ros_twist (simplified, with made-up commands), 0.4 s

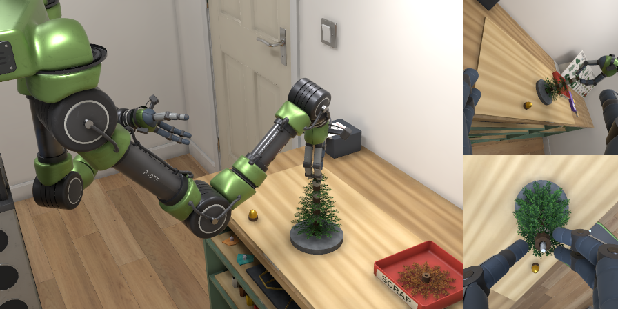R 653 -107 219, 0 0 -100, -71 -71 0, 27, tips 0 -22 146, 12 22 147, -12 21 147. L 448 288 222, 81 -54 -22, -19 -61 77, 126, tips 0 75 145, 12 -74 147, -12 -74 147. Base. Camera -57 -1266 1005, 34 81 -48, 91 -41 -6

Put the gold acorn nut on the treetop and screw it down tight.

right_twist: {linear: {x: -0.009, y: 0.015, z: 0.072}, angular: {x: 0.00, y: 0.00, z: 0.02}}
right_gripper: {position: 0.034}
right_thumb: {thumb_x: 0.000, thumb_y: -0.009, thumb_z: 0.000}
right_index: {index_x: 0.000, index_y: 0.005, index_z: 0.000}
right_middle: {middle_x: 0.000, middle_y: 0.006, middle_z: 0.000}
left_twist: {linear: {x: 0.000, y: 0.000, z: 0.000}, angular: {x: 0.00, y: 0.00, z: 0.00}}
left_gripper: {position: 0.126}
left_thumb: {thumb_x: 0.000, thumb_y: 0.000, thumb_z: 0.000}
left_index: {index_x: 0.000, index_y: 0.000, index_z: 0.000}
left_middle: {middle_x: 0.000, middle_y: 0.000, middle_z: 0.000}
cmd_vel: {linear: {x: 0.000, y: 0.000}, angular: {z: 0.000}}
